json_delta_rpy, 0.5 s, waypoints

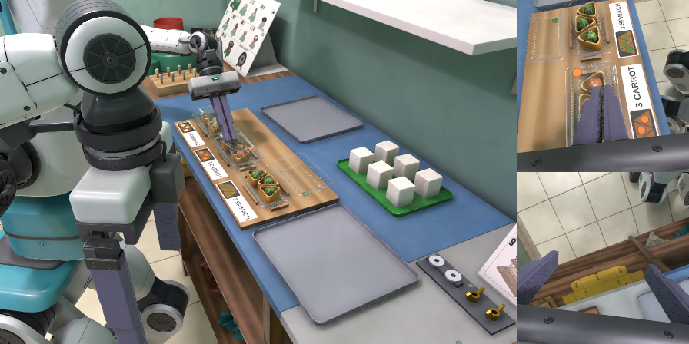R 341 -376 261, 0 0 -100, 0 100 0, 128. L 322 292 78, 32 -57 -76, -87 -49 -1, 4. Base. Camera 485 -688 616, -8 83 -55, 100 8 -1

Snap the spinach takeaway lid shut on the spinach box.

{"right": {"position": {"x": 0.9, "y": 0.7, "z": 0.6}, "rotation": {"roll": -0.1, "pitch": 0.1, "yaw": 0.0}}, "left": {"position": {"x": 73.0, "y": 6.9, "z": 16.8}, "rotation": {"roll": 0.6, "pitch": 0.7, "yaw": 0.0}, "grip": 0.05}}
